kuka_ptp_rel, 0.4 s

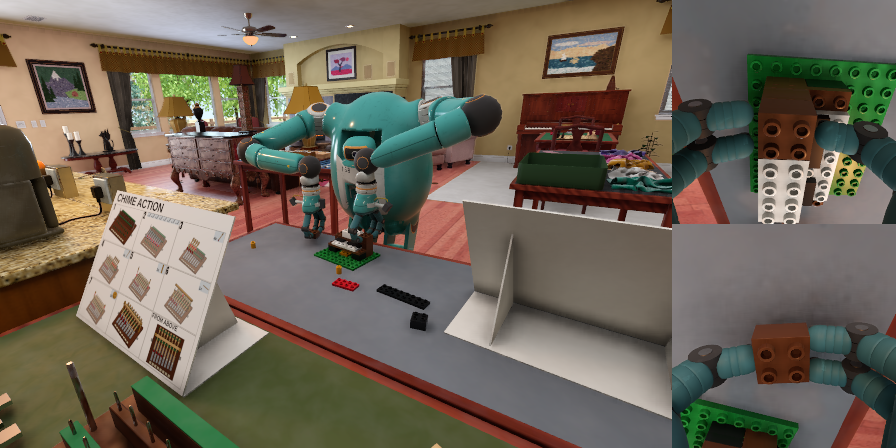R joints 73 40 -77 115 69 -85 -102, 344 -59 19, 1 1 -100, -98 -21 -1, 26, tips 0 -23 129, 12 20 130, -12 20 130. L joints 88 60 -93 121 -99 68 72, 367 155 54, 1 -2 -100, 99 -16 1, 37, tips 0 28 129, 12 -26 130, -12 -26 130. Torso joints 480. Base. Camera 1183 609 436, -78 -53 -33, -55 83 -4

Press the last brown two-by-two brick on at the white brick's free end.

R: PTP_REL {A1 3.61, A2 -3.77, A3 3.33, A4 -1.04, A5 3.92, A6 -4.04, A7 9.03}
R: GRIP(11.9)
R: SET_thumb({thumb_x 0.0, thumb_y 0.3, thumb_z 1.0})
L: PTP_REL {A1 1.93, A2 2.74, A3 1.86, A4 0.25, A5 3.90, A6 1.71, A7 -2.99}
L: GRIP(42.0)
L: SET_thumb({thumb_x 0.0, thumb_y 3.9, thumb_z 1.0})
L: SET_index({index_x 0.0, index_y -2.2, index_z 1.1})
L: SET_middle({middle_x 0.0, middle_y -2.9, middle_z 1.1})
